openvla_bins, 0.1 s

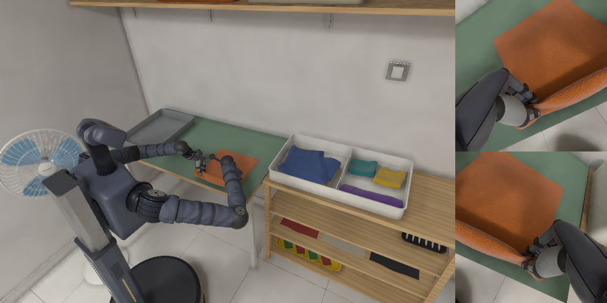R 10 166 1570, -17 82 55, 54 -39 75, 1, tips 14 33 126, 21 49 125, 4 49 125, -12 47 121, -28 49 109. L -146 118 1657, 14 92 37, -53 38 -75, 2, tips 14 -34 125, 21 -52 126, 4 -50 126, -12 -47 121, -28 -49 109. Base. Camera 1880, -9 -79 -60

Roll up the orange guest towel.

129 128 130 118 126 133 0 128 128 128 128 128 128 128 128 128 128 128 128 128 128 128 129 128 130 118 125 134 0 128 128 128 128 128 128 128 128 128 128 128 128 128 128 128 128 128 128
